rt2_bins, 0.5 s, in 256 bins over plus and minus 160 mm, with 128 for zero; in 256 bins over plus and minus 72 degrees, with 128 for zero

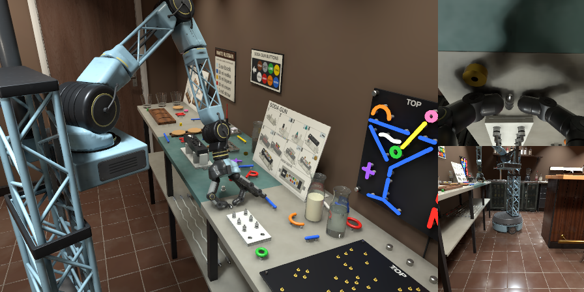R 468 -161 906, -12 -42 -90, 94 -35 4, 17, tips 0 -21 157, 30 126 156, 0 19 160, -30 125 157. Base. Camera -242 -886 1554, 62 69 -37, 74 -67 0

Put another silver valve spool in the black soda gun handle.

0 128 128 128 128 128 128 253 128 131 128 128 128 128 128 122 128 128 128 128 128 128 128
